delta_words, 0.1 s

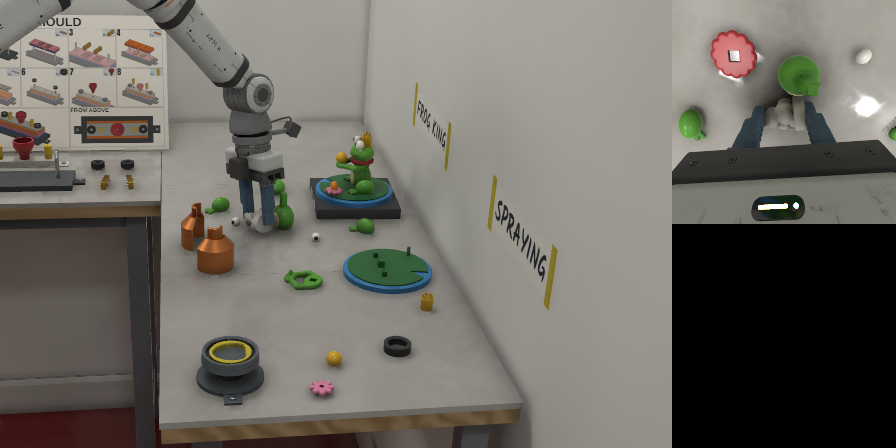R -110 703 1606, 10 99 -9, 67 -13 -73, 46. Camera 732, 2 41 91, 100 -4 0

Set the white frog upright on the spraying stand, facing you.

R left 2 up 17 near 5 tipaway 0 close 10
